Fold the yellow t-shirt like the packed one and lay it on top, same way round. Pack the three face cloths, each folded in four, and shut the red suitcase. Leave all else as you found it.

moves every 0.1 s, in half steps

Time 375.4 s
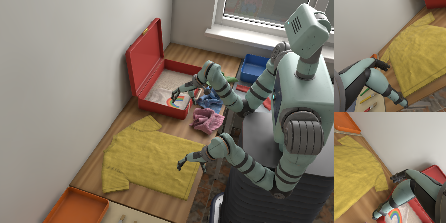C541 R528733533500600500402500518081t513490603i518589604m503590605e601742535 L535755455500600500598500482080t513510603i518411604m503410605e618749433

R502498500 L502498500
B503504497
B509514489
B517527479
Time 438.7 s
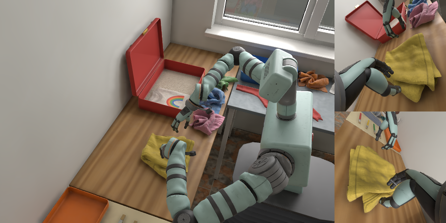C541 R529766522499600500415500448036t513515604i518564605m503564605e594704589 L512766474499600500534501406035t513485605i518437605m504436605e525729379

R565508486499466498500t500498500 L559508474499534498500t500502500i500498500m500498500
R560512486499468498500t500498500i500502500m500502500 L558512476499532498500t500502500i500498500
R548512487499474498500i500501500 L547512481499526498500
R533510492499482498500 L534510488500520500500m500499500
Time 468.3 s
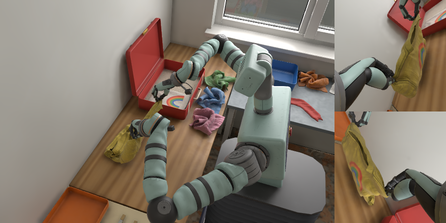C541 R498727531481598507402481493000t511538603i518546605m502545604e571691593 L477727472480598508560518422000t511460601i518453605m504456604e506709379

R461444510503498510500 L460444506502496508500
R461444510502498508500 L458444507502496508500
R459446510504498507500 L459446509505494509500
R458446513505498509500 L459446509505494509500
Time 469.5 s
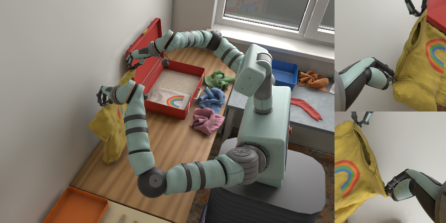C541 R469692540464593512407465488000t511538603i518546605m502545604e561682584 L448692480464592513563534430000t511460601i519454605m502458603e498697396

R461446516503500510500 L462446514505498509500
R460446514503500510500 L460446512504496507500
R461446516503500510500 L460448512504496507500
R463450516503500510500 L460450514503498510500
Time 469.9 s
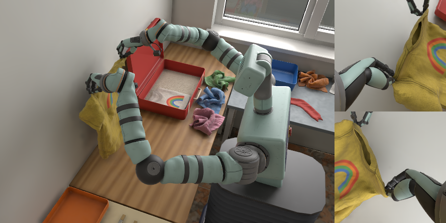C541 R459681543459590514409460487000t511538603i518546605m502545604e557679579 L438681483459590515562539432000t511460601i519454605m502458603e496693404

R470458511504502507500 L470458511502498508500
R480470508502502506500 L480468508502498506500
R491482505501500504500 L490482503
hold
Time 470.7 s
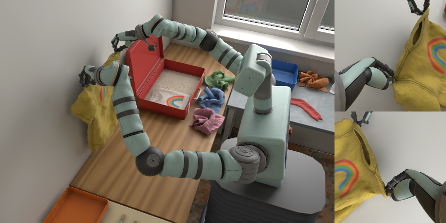C541 R455676545456588516410458487000t511538603i518546605m502545604e554678575 L434676484456588515561542433000t511460601i519454605m502458603e496690409

R504496501
hold
hold
hold
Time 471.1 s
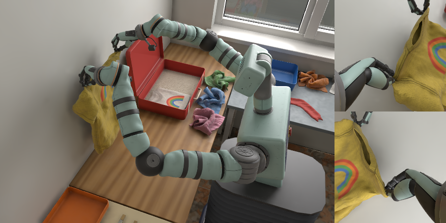C541 R455676545456588516410458487000t511538603i518546605m502545604e554678575 L434676484456588515561542433000t511460601i519454605m502458603e496690409

hold
hold
hold
hold
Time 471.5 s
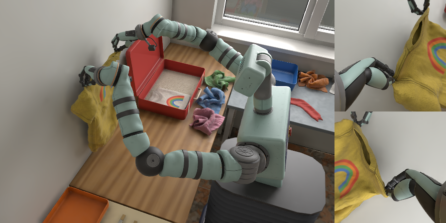C541 R455676545456588516410458487000t511538603i518546605m502545604e554678575 L434676484456588515561542433000t511460601i519454605m502458603e496690409

hold
hold
hold
hold
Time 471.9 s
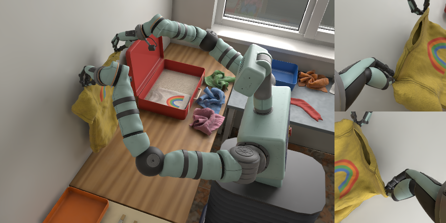C541 R455676545456588516410458487000t511538603i518546605m502545604e554678575 L434676484456588515561542433000t511460601i519454605m502458603e496690409

hold
hold
hold
hold
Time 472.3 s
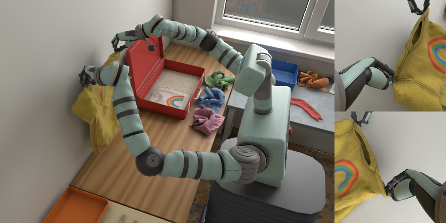C541 R455676545456588516410458487000t511538603i518546605m502545604e554678575 L434676484456588515561542433000t511460601i519454605m502458603e496690409

hold
hold
hold
hold
hold
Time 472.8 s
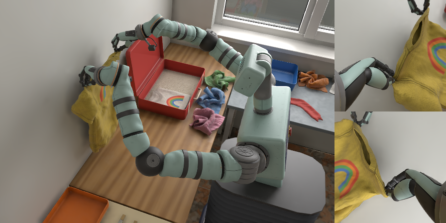C541 R455676545456588516410458487000t511538603i518546605m502545604e554678575 L434676484456588515561542433000t511460601i519454605m502458603e496690409

R497510503 L494510502
R487524506499500498500 L485524507499500498500
R481540508499500496500 L480540508499500496500
R481552508499500496500e489524497 L481552506499500496500
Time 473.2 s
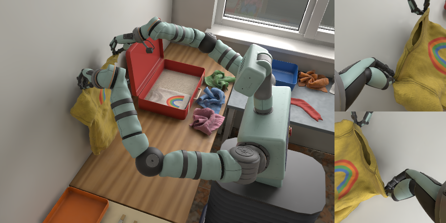C541 R452682546457589515410459487000t511538603i518546605m502545604e553680574 L431682486458589515562541433000t511460601i519454605m502458603e495692411

R490554503498500494500e494520500 L492554502498500494500
R506550498498498492500 L506550498498500494500
R523546493498498492500 L520544492496502493500
R533546490498498492500 L532544488495504491500
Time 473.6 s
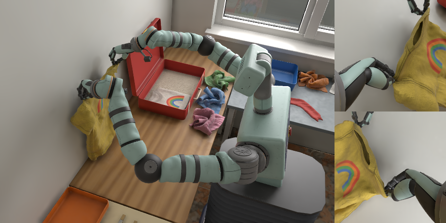C541 R452694546462592514408464487000t511538603i518546605m502545604e553685576 L431694486462591513563536432000t511460601i519454605m502458603e495698408

R540544488498496492500 L541544485498502492500
R548546485497496490500 L547546483498502492500
R553544482497498490500 L551544482495504491500
R555542481499498490500 L555542481495504489500
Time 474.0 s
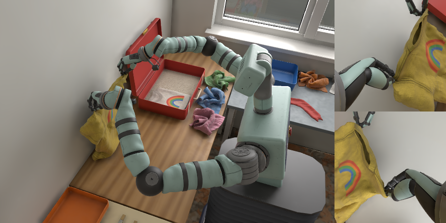C541 R462705542467594511406469486000t511538603i518546605m502545604e558688582 L441705482467594512564531429000t511460601i519454605m502458603e497703400

R553542482499496490500 L555542481495502491500
R552542484497496490500 L553542482495502491500
R550544485496498489500 L547542483496504489500
R545542484496496489500 L545542484496504489500
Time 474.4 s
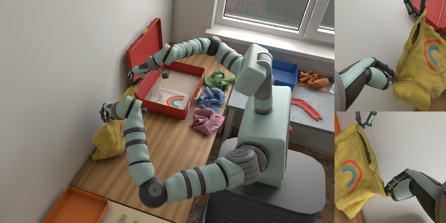C541 R473715539474596509404476484000t511538603i518546605m502545604e563691587 L452715478474596509564524427000t511460601i519454605m502458603e499707392

R543542485496494489500i498480490 L545544484495504489500
R543542485496496489500 L543544485495504489500
R546542486496496489500 L543542485496506489500
R546542486497494490500 L543540485497506490500
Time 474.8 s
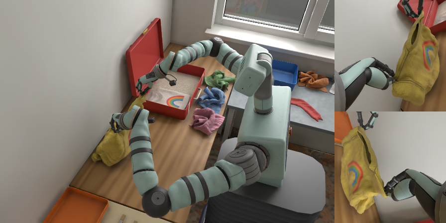C541 R483725535482598506403483481000t512538603i519545605m502545604e566694590 L462726475482598507563517424000t511460601i519454605m502458603e502710386

R544544486499494490500 L543542485495504491500
R544542486496496489500 L545542484495504489500
R545542484496496489500 L545542484495506489500
R545540484496494489500 L545540484496506489500
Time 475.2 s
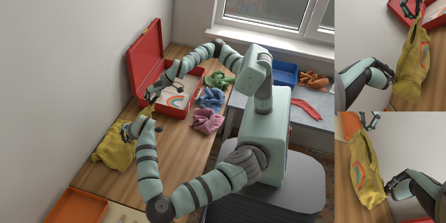C541 R493736532489599503403490478000t512538603i519545605m502545604e569697592 L471736471489599504561510422000t511460601i519454605m502458603e505712381

R545540484496494489500 L545540484496504489500
R545540484496496489500 L545540484495504489500
R546540486497496490500m502491495 L545540484495506489500i497520490
R546540486497494490500 L545540484495506491500
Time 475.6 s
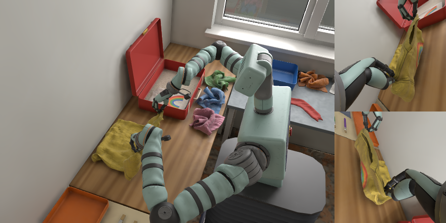C541 R503745528497600501403497474000t512538603i519545605m502545604e572701594 L481745468498600501559502419000t511460601i519454605m502458603e508714376

R547540483496494489500e508510506 L545538484497504490500
R547538483496496489500 L547538483496504489500t506478487
R549536483496496489500 L551536482496506489500i498521489
R555534481496494489500 L553534482496506489500
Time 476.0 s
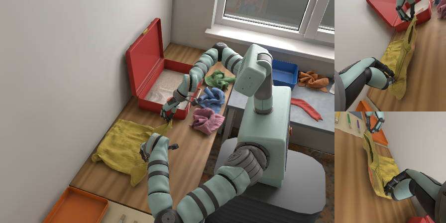C541 R513755524505600498404504471000t512538603i519545605m503545604e574704595 L492755464505600499556496417000t510459601i518454605m502458603e511717372

R559532480496494489500 L557532480496504489500
R559532480495496489500 L559532480496504489500e518516484
R559532480495496489500 L558532478496506489500
R559532480495494489500 L559532480496506489500
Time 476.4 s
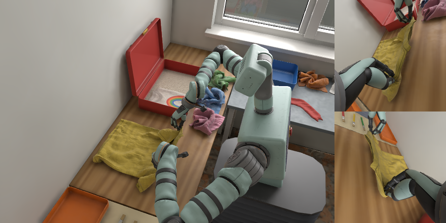C541 R526762520513599495406511467000t512538603i519545605m503545604e576708596 L505763459513599496552489415000t510459601i519454605m502458603e516719367

R555534481495494489500 L555534481496506487500
R550536485496494489500 L551534482496504487500
R544538486496494489500 L541536485496504489500
R534540489495496489500 L534540488497506490500
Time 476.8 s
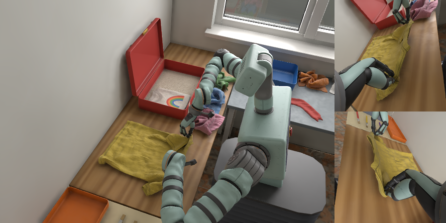C541 R537771516522597492409517462000t512538603i519545605m503545604e578714596 L516771456522597493548483414000t511459601i519454605m502458603e519722364

R527546492 L526548490
R519550494500498500500 L519550494
R511544496 L511544496501502502500
R508534498501500504500 L508534498
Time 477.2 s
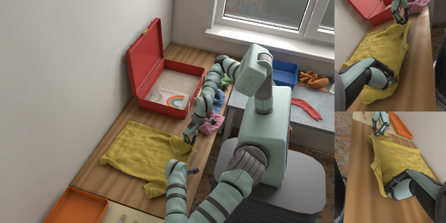C541 R542782515524597491410519461000t512538603i519544605m503545604e580722596 L520782454524597492545481413000t511459601i519454605m502458603e523729364

R504518499 L504518499501500502500
hold
hold
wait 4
Ri497481490 L504498499t506478488i497520490
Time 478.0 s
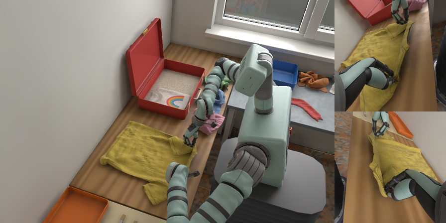C541 R542784514523597492410518461000t512538603i519544605m503545604e581724595 L520784454523597492546482413000t511459601i519454605m502458603e524731363

R504498499t503518491i498486493m501493497 Lt505485493i498515493m501504498
R506498498t502503498i498497498m500500499 L506496498t503500500i498505498m501498500
R506498498t502493502i500503500m500503501 L506496498t502509503i498499500m501495502
R506496500t503487502i502507500m500507500 Lt502515503i498494500m500490502
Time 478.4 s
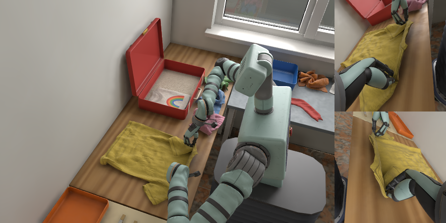C541 R542784514523597492410518461000t510537602i517547605m503547605e581725595 L521784454523597492546482413000t511461602i519452606m503456604e524731363

Rt503486502i502507500m501507500 L504496499t502517503i499494500m500491502
Rt501488501m501507500 Lt501511501m500494500
Rt500496500i501502500m500502500 Lt500503500i500498500m501498500
Rt500501500 Lt500499500
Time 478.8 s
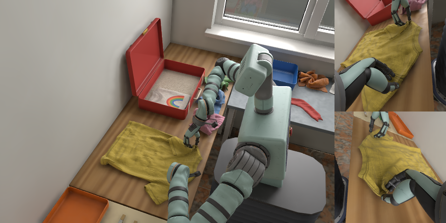C541 R543784514523597492410518461017t513524604i518553605m504554605e581724595 L521784454523597492546482413016t513475605i518447606m503447605e524731363

Rt500506499i499498499 Li500501500
Rt500511498i499495499m500498500 Lm500501500
Rt500502500i499500500m500501500
Rt500505499i500497500m500498500
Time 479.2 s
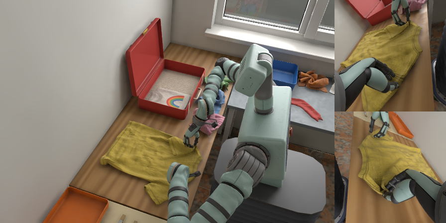C541 R543784514523597492410518461009t513530604i517551605m503553605e581724595 L521784454523597492546482413014t513474605i518448606m504448605e524731363

R502496499500498500500t501506498i500496499m500497499 Lt500502500i500498500m500497500
R502492499501496502500t500503499i500497499m500498500 L502492499501502502500m500497500
R502484499501496502500t500496500i500503500m500502500 L502484499503504503500
R502470499499494504500t499488502i500509501m500507501 L502470499503506503500t500504500i500496500m500497500
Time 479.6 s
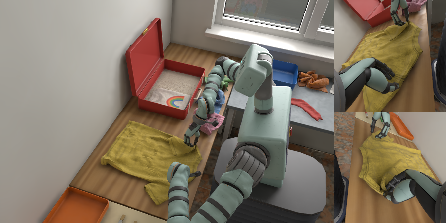C541 R543782514522597492410517459007t513531603i517550604m503552604e581723596 L521782454521597493544484412018t513476605i518446606m504445605e524730363

R500458500499492504500t499491502i500506501m500504501 L500458500503508503500t500502500i500498500m500498500
R496456501500492508500t500490502i500507501m500506501 L494454502504510507500t500504500i500496500m500496500
R490458503504492511500t500495500i500503500m500502500 L491458505505510509500t500501500i500499500m500498500
R478462509504490513500t500495500i500504500m500503500 L478462509506508513500t500503500i500497500m500498500
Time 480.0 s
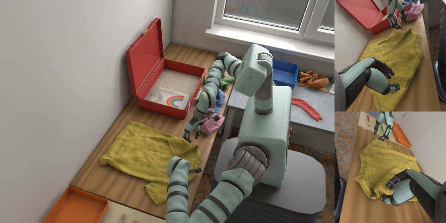C541 R541773515515599495412511453024t513521604i518558605m503558605e581717597 L519773455515599495538489408024t513479605i518442606m504442605e523723362

R466466512504490513500t500499500i500501500m500501500 L466466512507508515500
R466474512502494512500t500498500i500502500m500502500 L466474512506506513500m500499500
R472480511501496510500i500501500 L472480511505504509500
R485488505502498506500 L485488505
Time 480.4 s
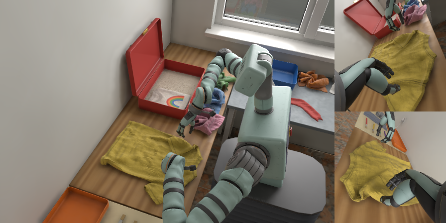C541 R533768518507600497414505449028t513519604i518560605m503559605e581713598 L512768457507600498535496406027t513481605i518440606m504441605e521721362

hold
hold
hold
R487498512501498502500 L507498515501500502500
R468498525501496502500 L509498531
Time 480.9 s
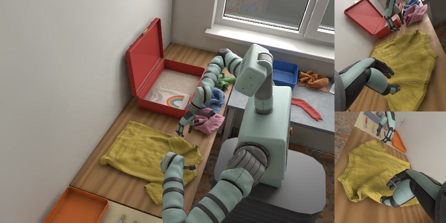C541 R532768519507600498414505449028t512519604i518560605m503560605e581712598 L512768458507600498535496407028t513481605i518440606m504441605e520722363

R449498537501494504500 L512500546501500502500
R434498545501494504500 L514500559501500504500e468554560
R429498549501494504500 L515502562502500506500
R427498548502492506500 L516504560502498506500t500499500i500501500
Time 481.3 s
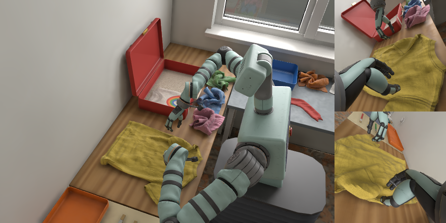C541 R518769528505600499417503445028t512519604i518560605m503560605e580710598 L514769470504600499535497406028t513481605i518440606m504441605e514732376

R427498543502492506500 L516504558501498504500
R428500539501492504500 L517506555501500504500m500501500
R427502535501492504500 L516506554501500504500
R426502531502492506500 L514506552501498504500
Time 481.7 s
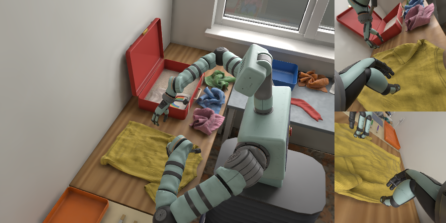C541 R501769537502600500421502439028t513519604i518560605m503560605e575710596 L517771483501600499536499407026t513480605i518441606m504441605e509739390

R425504529502492506500 L513510550
R427508527501492504500 L515512548502500501500
R426518525501492502500 L514514546
R426526525501490502500 L512518545
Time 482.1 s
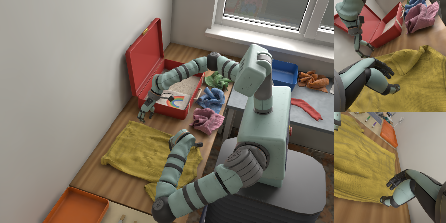C541 R484772544501600500425500434028t513519604i518560605m503560605e566715589 L520774494500600500537500407026t513480605i518441606m504442605e509745402

R426532525501490502500 L513522542
R429536522502492501500 L512522538
R445532517502494501500 L509518531
R462522512502496501500 L508512520
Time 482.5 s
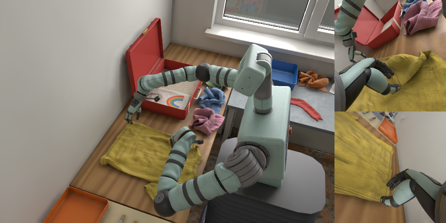C541 R468780549501600499429500429028t513519604i518560605m503560605e554723576 L522780503500600500537500407026t513480605i518441606m504442605e510749411

R482510503 L507504510
hold
hold
R502496499500498500500 L501498498
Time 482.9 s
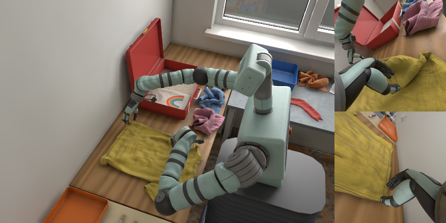C541 R466781550500600500430500429028t513519604i518560605m503560605e552724573 L523781504500600500537500407026t513480605i518441606m504442605e511750412

R502498499
hold
hold
hold
R504494499
